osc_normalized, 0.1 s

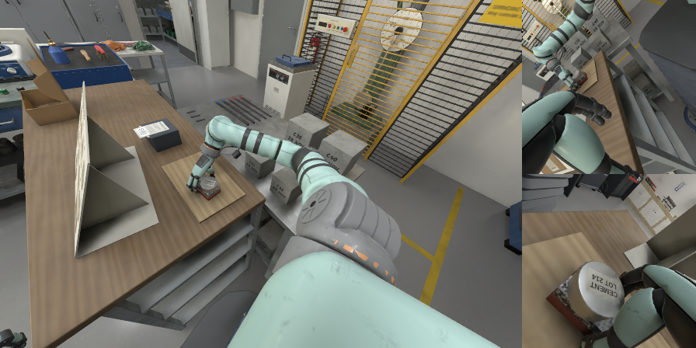R 459 -307 882, 0 0 -100, 8 100 0, 54, tips 13 7 105, 18 73 105, 4 73 105. L 337 151 1001, 0 1 -100, -3 100 1, 71, tips 12 2 104, 18 -81 105, 3 -81 105. Base. Head -55 42. Camera 106 -69 1370, 34 -61 -72, -81 -57 10

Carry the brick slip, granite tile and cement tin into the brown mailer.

[0.000, 0.000, 0.000, 0.000, 0.000, 0.000, 0.26, 0.006, 0.107, -0.016, -0.003, -0.079, -0.003, 0.000, -0.047, -0.006, 0.000, 0.000, 0.000, 0.000, 0.000, 0.000, -0.76, 0.000, 0.000, 0.000, 0.000, 0.000, 0.000, 0.000, 0.000, 0.000, 0.000, 0.000, 0.000, 0.000, 0.000]
